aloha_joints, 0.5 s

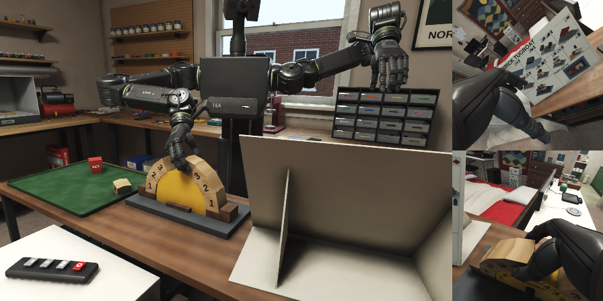R joints 80 37 -93 119 33 -68 121, 514 -14 143, 14 51 -85, 96 -27 0, 43, tips 12 10 104, 20 65 106, 6 66 105, -8 35 48, -18 34 44. L joints 47 117 -30 121 106 -62 17, 376 428 342, 0 0 -100, -100 0 0, 81, tips 13 10 103, 18 -89 104, 3 -89 105, -11 -90 102, -24 -88 86. Torso joints 705. Base. Camera 1098 223 353, -93 -23 -27, -25 97 2
[0.827, 2.051, -0.526, 2.113, 1.850, -1.074, 0.301, 1.00, 0.013, 0.010, 0.103, 0.018, -0.089, 0.104, 0.003, -0.089, 0.105, -0.011, -0.090, 0.102, -0.024, -0.088, 0.086, 1.390, 0.649, -1.631, 2.084, 0.573, -1.183, 2.105, 0.54, 0.012, 0.010, 0.104, 0.020, 0.065, 0.106, 0.006, 0.066, 0.105, -0.008, 0.035, 0.048, -0.018, 0.034, 0.044, 0.705, 0.000, 0.000, 0.000]

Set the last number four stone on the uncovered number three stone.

[0.826, 2.051, -0.522, 2.114, 1.851, -1.076, 0.303, 1.00, 0.013, 0.010, 0.103, 0.018, -0.089, 0.104, 0.003, -0.089, 0.105, -0.011, -0.090, 0.102, -0.024, -0.088, 0.086, 1.481, 0.793, -1.580, 2.211, 0.683, -1.204, 2.110, 0.75, 0.012, 0.002, 0.104, 0.020, 0.076, 0.106, 0.006, 0.076, 0.105, -0.008, 0.034, 0.052, -0.018, 0.033, 0.046, 0.704, 0.000, 0.000, 0.000]
